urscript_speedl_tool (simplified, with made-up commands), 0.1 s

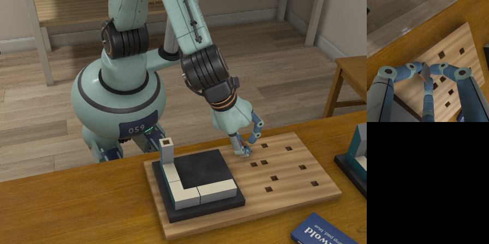R 153 617 685, 43 89 13, 68 -22 -70, 20, tips 0 -20 146, 11 6 143, -18 12 146. Base. Camera 658, 0 63 78, 100 -1 0

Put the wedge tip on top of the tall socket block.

speedl(in_tool([0.018, 0.017, -0.077, 0.00, 0.00, 0.00]), a=5)
rq_move(246)
set_thumb([0.000, 0.000, 0.000])
set_index([0.000, 0.000, 0.000])
set_middle([0.000, 0.000, 0.000])
set_base([0.000, 0.000, 0.00])
